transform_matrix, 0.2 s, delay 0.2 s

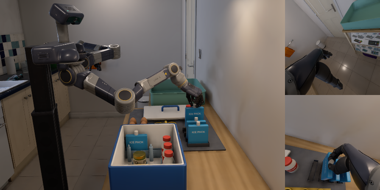R 699 -216 193, 11 24 -96, 90 -44 0, 9, tips 14 34 124, 25 56 126, 6 60 125, -10 41 57, -21 40 52. L 162 628 273, 0 0 -100, -71 -71 0, 96, tips 15 12 123, 21 -106 124, 4 -106 125, -13 -107 122, -28 -104 102. Base. Camera 236 -1447 612, 14 95 -27, 99 -16 -4
right matrix: 0.421 0.900 0.112 0.699 0.868 -0.435 0.238 -0.216 0.263 -0.003 -0.965 0.193; gripper: 0.009; thumb: 0.014 0.034 0.124; index: 0.025 0.056 0.126; middle: 0.006 0.060 0.125; ring: -0.010 0.041 0.057; little: -0.021 0.040 0.052
left matrix: 0.708 -0.706 0.001 0.162 -0.706 -0.708 -0.004 0.628 0.003 0.002 -1.000 0.273; gripper: 0.096; thumb: 0.015 0.012 0.123; index: 0.021 -0.106 0.124; middle: 0.004 -0.106 0.125; ring: -0.013 -0.107 0.122; little: -0.028 -0.104 0.102
base: 0.000 0.000 0.000

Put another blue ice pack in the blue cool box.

right matrix: 0.424 0.898 0.115 0.698 0.867 -0.439 0.234 -0.217 0.261 0.000 -0.965 0.207; gripper: 0.000; thumb: 0.017 0.052 0.118; index: 0.022 0.046 0.122; middle: 0.006 0.051 0.122; ring: -0.010 0.042 0.056; little: -0.021 0.042 0.051
left matrix: 0.708 -0.707 0.001 0.162 -0.707 -0.708 -0.004 0.628 0.003 0.002 -1.000 0.273
